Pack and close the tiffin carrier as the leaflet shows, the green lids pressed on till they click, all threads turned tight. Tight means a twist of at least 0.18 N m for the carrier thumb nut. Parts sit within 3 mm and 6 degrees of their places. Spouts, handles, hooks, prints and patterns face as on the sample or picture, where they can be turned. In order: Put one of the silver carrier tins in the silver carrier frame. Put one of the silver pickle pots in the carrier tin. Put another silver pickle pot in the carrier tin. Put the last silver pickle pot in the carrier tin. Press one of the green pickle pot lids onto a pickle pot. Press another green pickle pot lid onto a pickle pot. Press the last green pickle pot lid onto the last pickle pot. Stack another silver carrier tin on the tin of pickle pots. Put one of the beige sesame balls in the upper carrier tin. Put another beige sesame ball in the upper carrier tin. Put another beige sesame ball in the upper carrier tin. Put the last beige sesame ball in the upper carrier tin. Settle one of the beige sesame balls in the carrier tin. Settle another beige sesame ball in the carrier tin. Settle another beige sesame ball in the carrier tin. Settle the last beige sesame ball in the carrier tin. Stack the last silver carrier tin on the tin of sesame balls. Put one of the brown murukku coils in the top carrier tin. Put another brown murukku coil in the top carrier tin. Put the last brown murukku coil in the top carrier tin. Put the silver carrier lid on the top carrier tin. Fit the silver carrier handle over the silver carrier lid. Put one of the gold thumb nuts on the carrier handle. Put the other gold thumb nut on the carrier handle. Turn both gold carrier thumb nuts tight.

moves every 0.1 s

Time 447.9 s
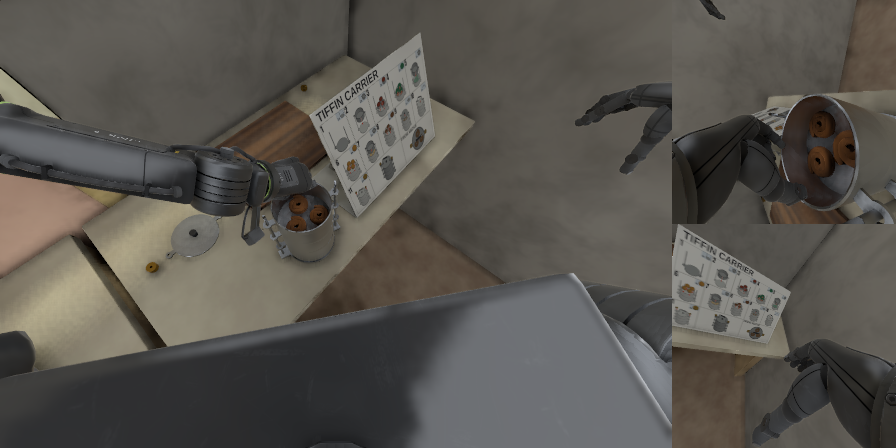C563 R602573320500600500483500599081t513489603i518589604m503590605r489590602l476588586e624563233 L478609323482589542408500462035t512494605i512428605m505463562r491466556l482467550e398536287

L496491499500498500500t500498500i500503500
L492484498499496499500t500493500i500508500
L482483498498490498500t500489500i500512500
L473488498497484497500t500490500i500511500
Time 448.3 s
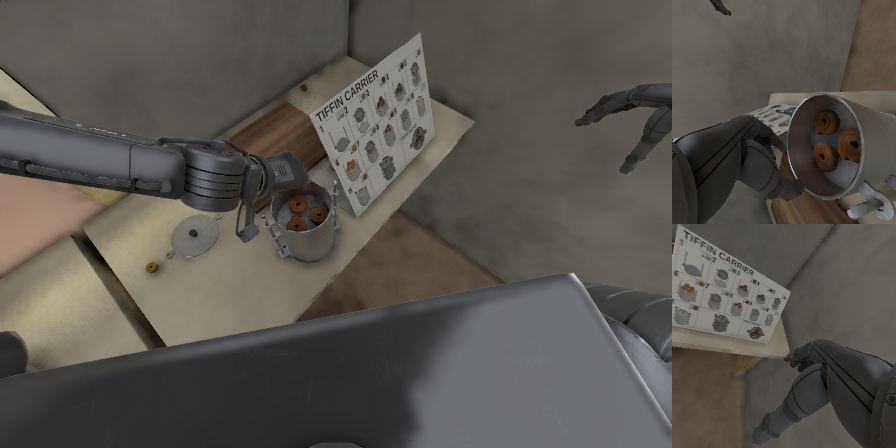C563 R602573320500600500483500599081t513489603i518589604m503590605r489590602l476588586e624563233 L475605323481590540410500457024t512486605i512437605m505463562r491466556l482467550e396533285

L464495498496479496500t500492500i500505500
L459499499496476495500t500497500i500503500e477504477
L457501499495475495500t500500499i500502500
L456502499495475495500t501494498i501508498m500500499r500500499l500500499
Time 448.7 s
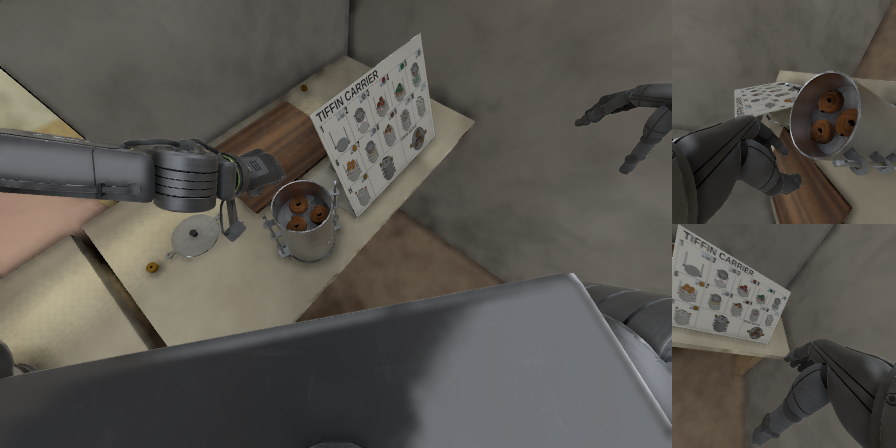C563 R602574320500600500483500599081t513489603i518589604m503590605r489590602l476588586e625563233 L463605323477592531423502436017t512482604i513441605m505463562r491466556l482467550e389535279

L456502498495475495500t500498500i500501500m500501500r500500499l501500500
L456502498495474495500t501495499i501505499m500500499
L456503498495474495500t500501501i500496501m500500501r500500501l500500501
L456505498495474495500
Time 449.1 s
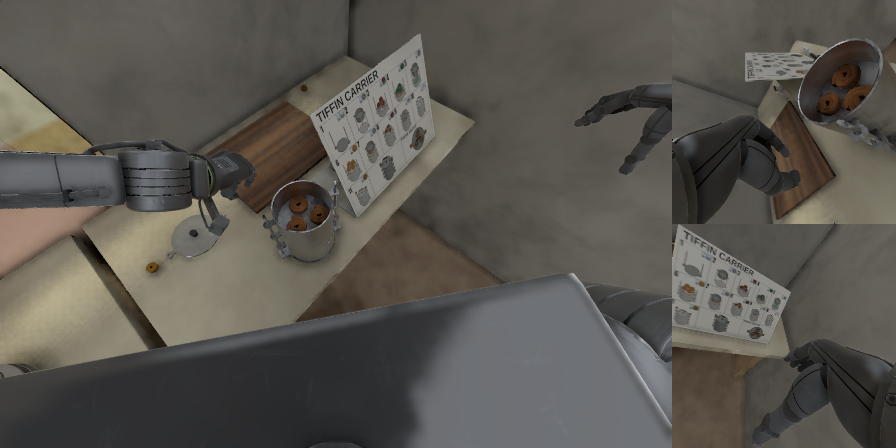C563 R603574320500600500483500599081t513489603i518589604m503590605r489590602l476588586e624563233 L450606322475595519443502418012t513478604i513444605m505464562r492466555l482467550e382537270

L457508499496474495500e486508477
L459511499497475495500i499499500
L461516498498474494500
L463521498499475494500
